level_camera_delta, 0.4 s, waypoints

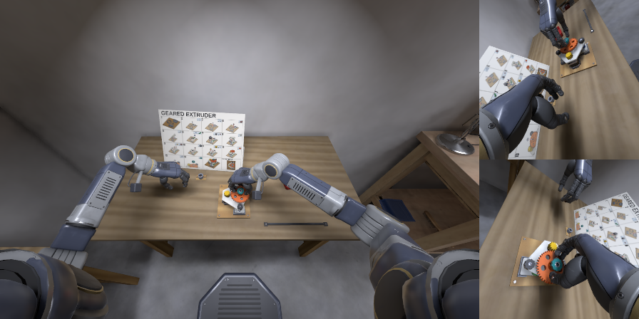R 3 627 352, 0 100 0, -93 0 37, 37, tips 15 21 124, 23 73 125, 6 73 126, -10 40 66, -22 39 59. L -258 606 366, 0 100 0, -94 0 -35, 39, tips 15 -20 124, 24 -74 125, 6 -73 125, -10 -40 66, -22 -39 60. Base. Head 0 50. Camera 733, 0 77 64, 100 0 0

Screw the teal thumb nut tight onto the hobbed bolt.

R501506500500500500499t500499500i500501500m500500500r500500500l500500500 L500500500500500500501t500500499m500500500r500500500l501500499 B500500500
